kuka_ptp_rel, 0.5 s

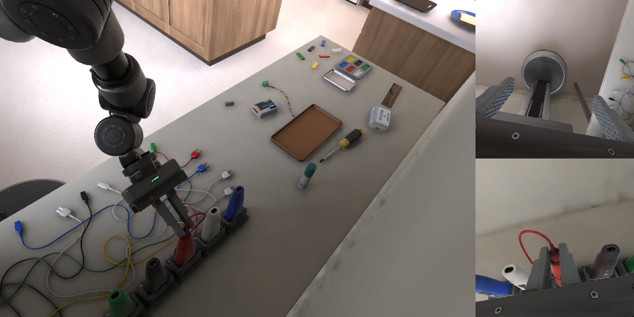R joints -38 129 -19 127 -68 -46 58, 285 -724 169, 8 -84 -53, -100 -10 0, 14. L joints 160 -6 -120 94 -36 65 -155, 384 -42 442, 0 0 -100, 0 -100 0, 110. Torso joints 753. Camera 117 -958 735, 50 40 -77, 74 -66 13

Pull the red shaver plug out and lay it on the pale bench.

R: PTP_REL {A1 2.10, A2 0.31, A3 -1.01, A4 0.60, A5 0.05, A6 0.52, A7 -0.86}
R: GRIP(10.1)
